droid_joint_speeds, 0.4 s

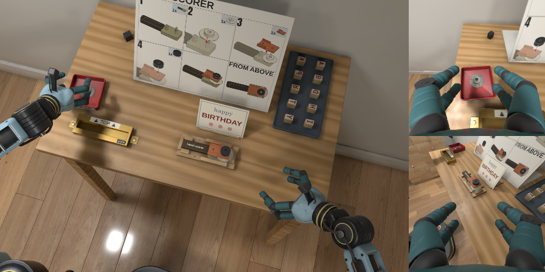R joints 40 75 -48 115 -67 44 -136, 482 -177 924, 33 75 -58, 91 -41 -1, 70, tips 19 -43 131, 19 43 131, -19 43 131, -19 -42 131. L joints 93 87 -106 110 -133 38 -38, 568 439 907, 77 9 -63, 11 -99 0, 59, tips 19 37 131, 19 -38 131, -19 -37 131, -19 38 131. Torso joints 632. Base. Camera 177 -91 1964, 33 12 -94, 35 -94 0

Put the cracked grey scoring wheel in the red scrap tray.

[0.01, -0.01, 0.00, -0.01, 0.00, 0.02, 0.01, 0.37, 0.000, 0.000, 0.000, 0.000, 0.000, 0.000, 0.000, 0.000, 0.000, 0.000, 0.000, 0.000, 0.23, 0.42, 0.08, 0.45, 0.22, 0.30, -0.23, 0.46, 0.000, 0.000, 0.000, 0.000, 0.000, 0.000, 0.000, 0.000, 0.000, 0.000, 0.000, 0.000, -0.005, 0.000, 0.000, 0.000]
